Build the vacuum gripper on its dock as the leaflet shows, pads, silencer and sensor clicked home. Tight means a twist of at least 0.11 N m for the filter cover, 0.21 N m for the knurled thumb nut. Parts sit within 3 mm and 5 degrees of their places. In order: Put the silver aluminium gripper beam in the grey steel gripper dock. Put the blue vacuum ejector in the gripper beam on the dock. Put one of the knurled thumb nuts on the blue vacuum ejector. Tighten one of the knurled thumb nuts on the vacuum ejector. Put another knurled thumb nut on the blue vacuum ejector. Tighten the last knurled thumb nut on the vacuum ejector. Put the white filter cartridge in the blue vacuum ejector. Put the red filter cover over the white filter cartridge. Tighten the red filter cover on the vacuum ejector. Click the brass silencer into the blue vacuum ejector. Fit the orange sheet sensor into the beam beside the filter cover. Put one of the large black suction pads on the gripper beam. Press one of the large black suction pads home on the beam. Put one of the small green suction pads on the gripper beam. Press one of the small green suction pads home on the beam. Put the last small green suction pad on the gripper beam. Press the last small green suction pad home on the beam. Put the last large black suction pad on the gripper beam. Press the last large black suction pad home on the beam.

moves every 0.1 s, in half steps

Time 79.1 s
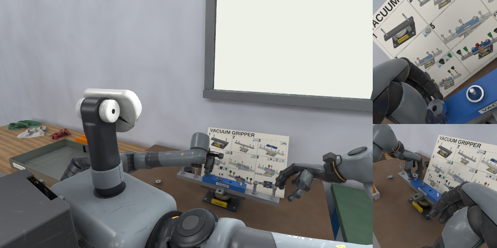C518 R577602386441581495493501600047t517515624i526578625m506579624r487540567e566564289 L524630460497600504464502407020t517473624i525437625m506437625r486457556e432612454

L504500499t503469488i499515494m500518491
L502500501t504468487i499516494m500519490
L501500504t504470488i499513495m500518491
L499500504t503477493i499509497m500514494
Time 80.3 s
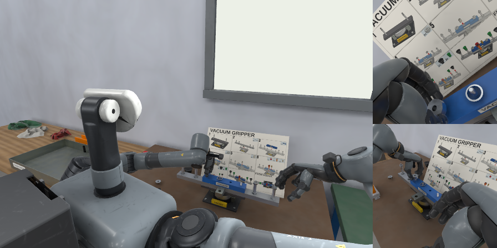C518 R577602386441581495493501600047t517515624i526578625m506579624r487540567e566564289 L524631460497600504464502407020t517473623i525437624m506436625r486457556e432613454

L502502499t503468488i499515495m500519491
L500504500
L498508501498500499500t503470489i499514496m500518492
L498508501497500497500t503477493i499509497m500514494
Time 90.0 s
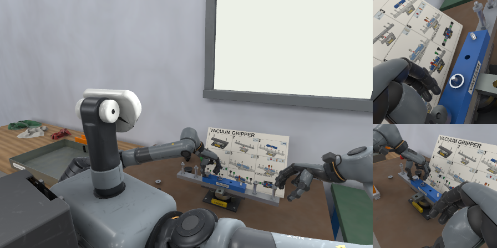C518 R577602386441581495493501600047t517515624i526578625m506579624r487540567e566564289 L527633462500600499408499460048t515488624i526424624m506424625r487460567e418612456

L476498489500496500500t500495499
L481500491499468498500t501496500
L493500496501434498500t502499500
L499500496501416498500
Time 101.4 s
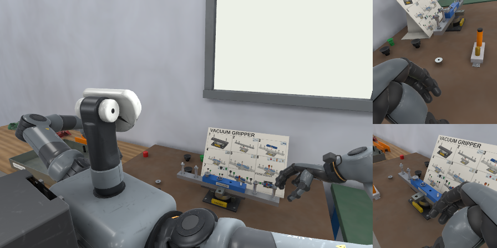C518 R577602386441581495493501600047t517515624i526578625m506579624r487540567e566564289 L397634488510591459403500475037t517480623i526427625m506427624r487460567e360561424

L421536516493464498500e491516497
L429534513493466498500e486526496
L437532513494470495500e489526499
L440536508495472497500e489526499
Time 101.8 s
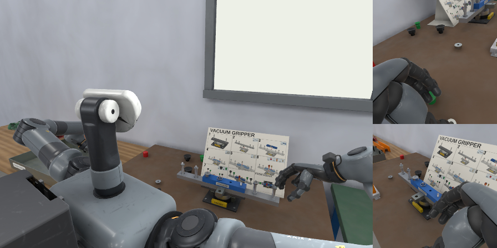C518 R577602386441581495493501600047t517515624i526578625m506579624r487540567e566564289 L383641491522589459411500454037t517480623i526427625m506427624r487460567e358565423

L450536507495474497500e492526500
L463534503495480497500e496522499
L479530500498488499500e498516499
L493522498500494500500e498510499
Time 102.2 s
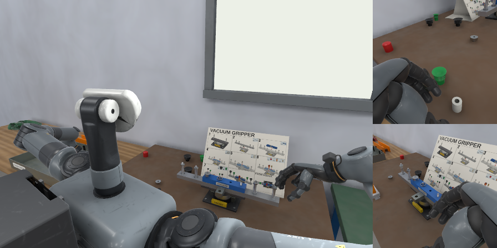C518 R577602386441581495493501600047t517515624i526578625m506579624r487540567e566564289 L373648493531587461421500439037t517480623i526427625m506427624r487460567e357570424

hold
hold
hold
R499500502
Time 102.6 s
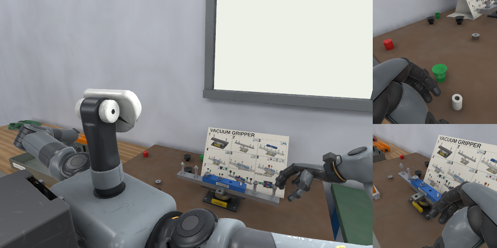C518 R577602386441581495493501600047t517515624i526578625m506579624r487540567e566564289 L373650493531587461421500438037t517480623i526427625m506427624r487460567e357570424

R497498511504500499500
R493496525508498498500
R486492544513498496500
R479488563517498495500
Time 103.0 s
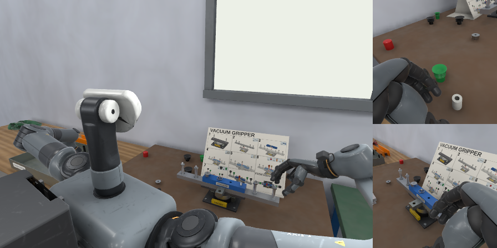C518 R575601392443582499492495600047t517515624i526578625m506579624r487540567e567564291 L373650493531587461421500438037t517480623i526427625m506427624r487460567e357570423

R474482579524498495500
R465478597527500494500
R455476608532500494500
R445472615534502496500
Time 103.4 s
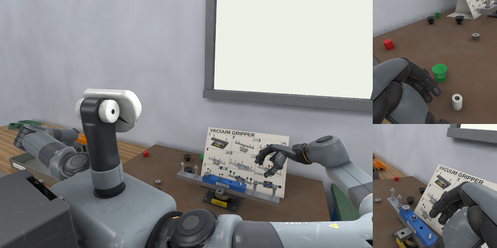C518 R567596415446583517490474596047t517515624i526578625m506579624r487540567e570563300 L373650493531587461421500438037t517480623i526427625m506427624r487460567e357570423

R437470622537506499500
R429468624538508501500e521516561
R422470622535512504500e520524567
R419472617531516505500
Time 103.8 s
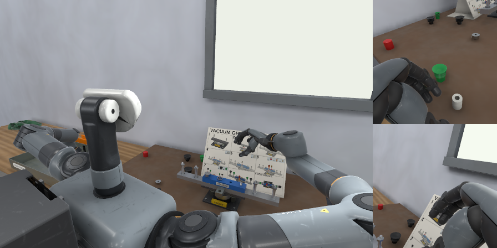C518 R553590439447576538495453588047t517515624i526578625m506579624r487540567e575566313 L373650493531587461421500438037t517480623i526427625m506427624r487460567e357570423

R416478609526518509500
R415484599520522511500 L500500500
R415494586512524513500
R417504571504524513500e502546568
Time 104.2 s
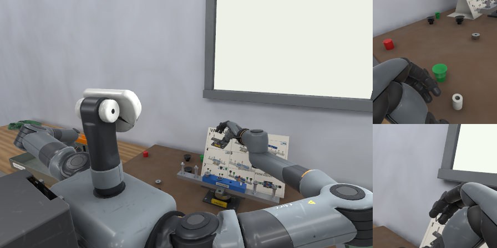C518 R534586464449565556514441580047t517515624i526578625m506579624r487540567e577573330 L373650493531587461421500438037t517480623i526427625m506427624r487460567e357570424

R416518555495524512500e496552570
R415532538486522510500e493562567
R420538524480520508500e487564567
R421546507473516506500e482562564
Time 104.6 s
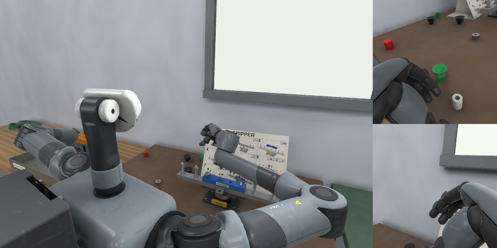C518 R516593471452568555529453583047t517515624i526578625m506579624r487540567e575584344 L373650493531587461421500438037t517480623i526427625m506427624r487460567e357570424

R420548491470510503500e478560557
R422548478467504502500e475558549
R427544468466500500500e474552544
R431542458466496498500e472546540
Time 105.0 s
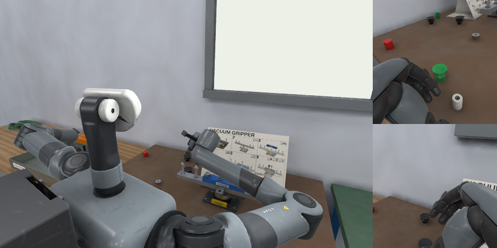C518 R500604465453580538532475591047t517515624i526578625m506579624r487540567e570597355 L373650493531587461421500438037t517480623i526427625m506427624r487460567e357570424

R438536454468492497500e474540533
R449528455472490496500e475534528
R457520457475488495500e476532524
R465516460480488496500e479528519
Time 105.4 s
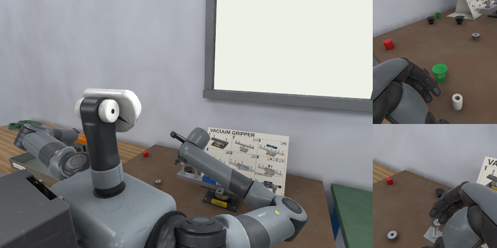C518 R489610455453586518524493597047t517515624i526578625m506579624r487540567e565605361 L373650493531587461421500438037t517480623i526427625m506427624r487460567e357570424

R473512466484490496500e483522513
R482508474489494497500e488514510
R489504485493496498500e494506506
hold
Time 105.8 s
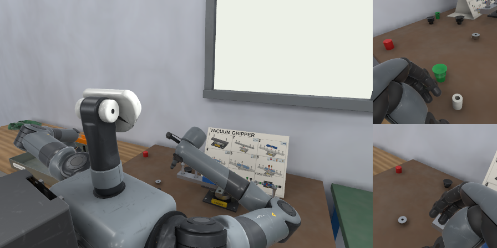C518 R485611450454588509520500598047t517515624i526578625m506579624r487540567e562609363 L373650493531587461421500438037t517480623i526427625m506427624r487460567e357570424

hold
hold
R492510515498494494500
R481522535498486488500
R468532554497478484500
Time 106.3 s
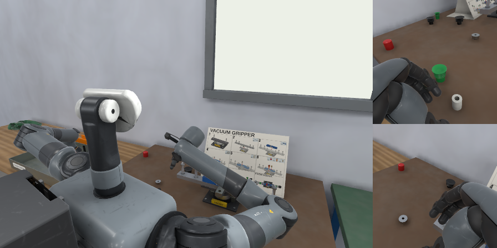C518 R484613452456590507516500599047t517515624i526578625m506579624r487540567e560607367 L373649493531587461421500438037t517480623i526427625m506427624r487460567e357570424

R460538567498474480500
R457540572501472477500
R458542569503470476500
R461548564503470476500
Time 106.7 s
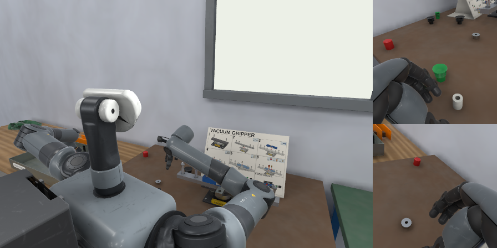C518 R475623468473596498493500600047t517515624i526578625m506579624r487540567e549602379 L373650493531587461421500438037t517480623i526427625m506427624r487460567e357570424

R462554562503470476500
R467562556505470475500
R470568547508472477500
R478566532509474481500
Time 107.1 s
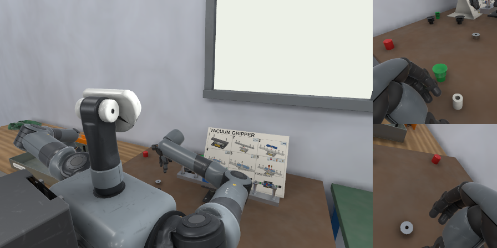C518 R469634479489599496474501596047t517515624i526578625m506579624r487540567e536600388 L373650493531587461421500438037t517480623i526427625m506427624r487460567e357570424

R487560519508478485500
R496546507507486489500
R500532500505492494500
R499514498
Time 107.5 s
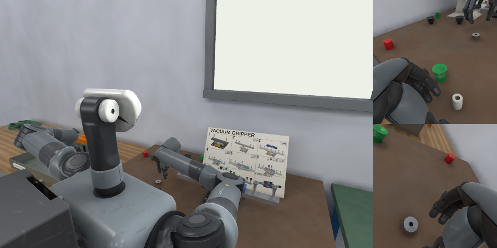C518 R467646483500600500460500592047t517515624i526578625m506579624r487540567e532602389 L373650493531587461421500438037t517480623i526427625m506427624r487460567e357570424

R500506500
hold
hold
hold
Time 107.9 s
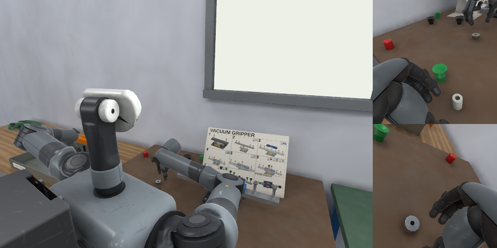C518 R467647483500600500460500592047t517515624i526578625m506579624r487540567e532603389 L373650493531587461421500438037t517480623i526427625m506427624r487460567e357570424

R487508500
R473516502
R466524504
R468528506501502498500
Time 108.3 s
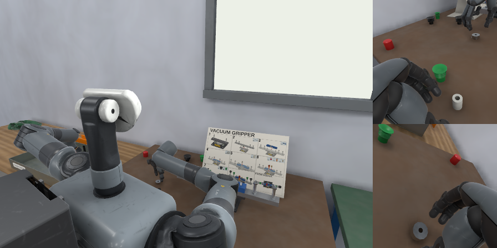C518 R461651484500600500460500592047t517515624i526578625m506579624r487540567e528604390 L373650493531587461421500438037t517480623i526427625m506427624r487460567e357570424

R478532503e479504506
R490532501500500500500
R498528501
R500520500
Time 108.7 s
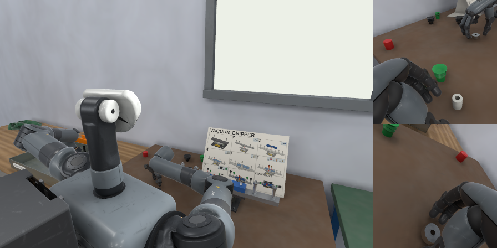C518 R459658484500600500460500592047t517515624i526578625m506579624r487540567e525606391 L373650493531587461421500438037t517480623i526427625m506427624r487460567e357570424

R500510500
hold
hold
Rt500504500i500497500m500497500
R502500499t500509500i499491500m500492500
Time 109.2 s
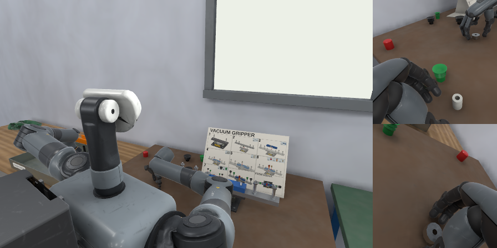C518 R459659484500600500460500592046t517515624i526578625m506578624r487540567e524606390 L373650493531587461421500438037t517480623i526427625m506427624r487460567e357570424

Rt500513500i499488500m500488500
Rt500512500i499487500m500488500
Rt500511500i499494500m500489500
Rt500499500i499494500m500498500
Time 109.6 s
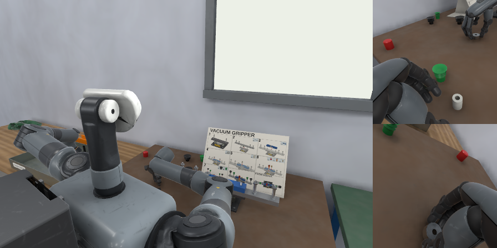C518 R459658484500600500460500592022t517527625i525566625m506566626r487540567e525606390 L373650493531587461421500438037t517480623i526427625m506427624r487460567e357570424

Rt501510497i500494498m500495498r500500499
Rt502523492i499488496m500490495r500500497
Rt504534486i499485494m500485493
Rt503528489i499487495m500488494r500500497
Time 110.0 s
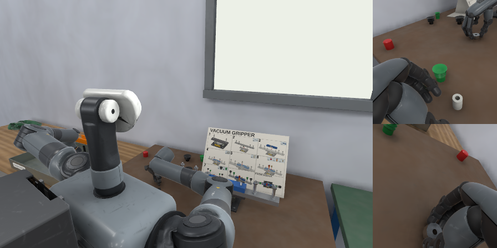C518 R459659484500600500460500592019t517529623i525564625m506566624r487540564e525607390 L373650493531587461421500438037t517480623i526427625m506427624r487460567e357570424

Rt503528489i499485495m500486494r500500497
Ri499484495m500485494r500500497
Rt503528490r500500497
R500496500t503529489i499483495m500484494r500500497
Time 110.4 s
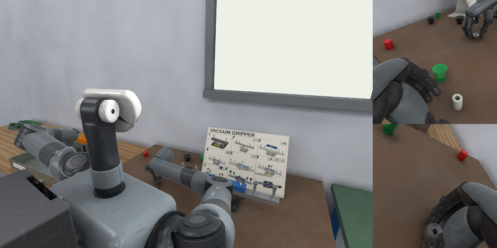C518 R459659484500600500460500592019t517529623i525564625m506566624r487540560e525607390 L373650493531587461421500438037t517480623i526427625m506427624r487460567e357570424

R500484500t504530488i499483494m500484493
R501466498m500483493r500501498
R507444489t504531488i499483494r500501498
R513428481t504532487
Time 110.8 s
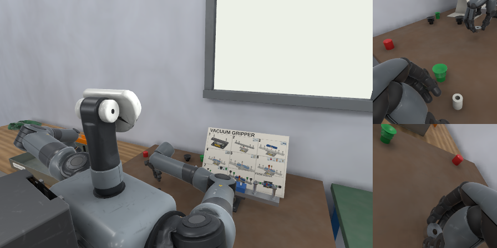C518 R460650482500600500460500592019t516529623i525564625m506566625r487541558e527604390 L373650493531587461421500438037t517480623i526427625m506427624r487460567e357570424

R527420467
R540420452i499483494r500501499
R552428444500500500500e573472472
R559438440
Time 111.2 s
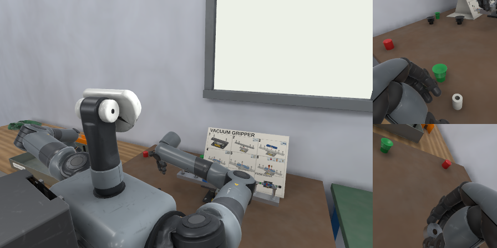C518 R469634472500600501460499592019t516529623i525564625m506566625r487542557e540599386 L373650493531587461421500438037t517480623i526427625m506427624r487460567e357570424

R564448437
R569454437
R575460437
R579466438
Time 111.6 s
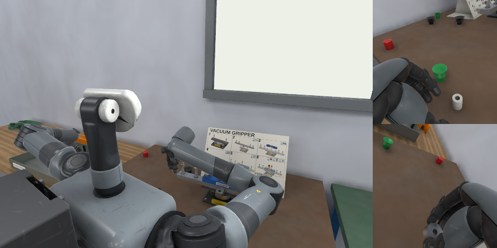C518 R485624459500600501460499592019t516529623i525564625m506566625r487542557e555597375 L373650493531587461421500438037t517480623i526427625m506427624r487460567e357570424

R583472441
R586474445
R591478449
R592482453e549488420
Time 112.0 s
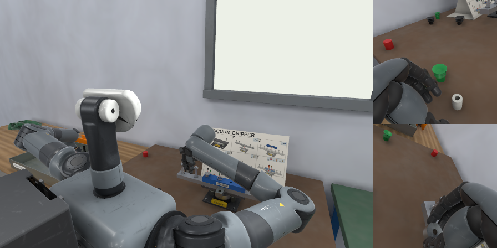C518 R503619447500600501460499592019t516529623i525564625m506566625r487542557e568597360 L373650493531587461421500438037t517480623i526427625m506427624r487460567e357570424

R596486458
R597490462499500498500
R601494469
R604498477
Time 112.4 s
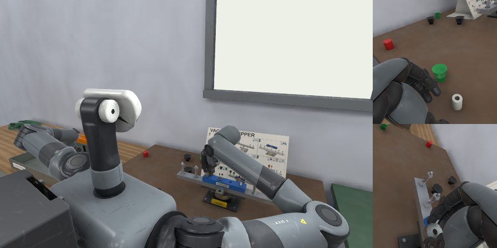C518 R525617439501600502460499592019t516529623i525564625m506566625r487542557e575595343 L373650493531587461421500438037t517480623i526427625m506427624r487460567e357570424

R604500485t506532487m500483492r500501500
R604504491
R604510500
R600518507500500500500
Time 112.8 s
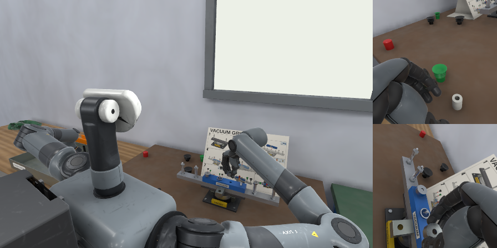C518 R544618438501600501460499592019t518529623i525564625m506565624r486543556e577595333 L373650493531587461421500438037t517480623i526427625m506427624r487460567e357570424

R583524512
R561528515
R533528511
R509522503
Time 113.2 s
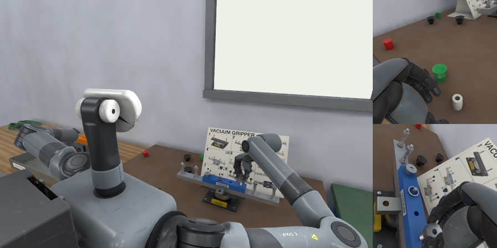C518 R558624441501600501460499592019t518529623i525564625m506565624r486543557e577597332 L373650493531587461421500438037t517480623i526427625m506427624r487460567e357570424

R498510501
R498502499
R500500500
Rt503532487m500484493
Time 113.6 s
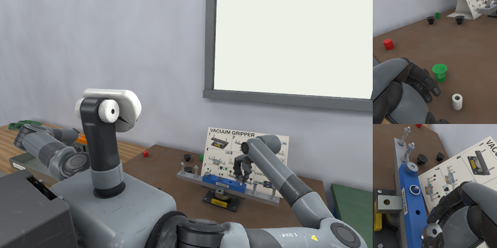C518 R558625441501600501460499592019t518529623i525564625m506565624r486543557e577597332 L373650493531587461421500438037t517480623i526427625m506427624r487460567e357570424

R500500500
hold
hold
R499502502499500502500
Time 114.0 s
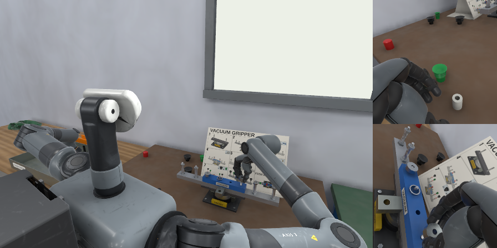C518 R558625441501600501460499592019t517529623i525564625m506565624r486543557e577597332 L373650493531587461421500438037t517480623i526427625m506427624r487460567e357570424

R500504506
R500506508499500502500
R500508506499500502500
R499510502
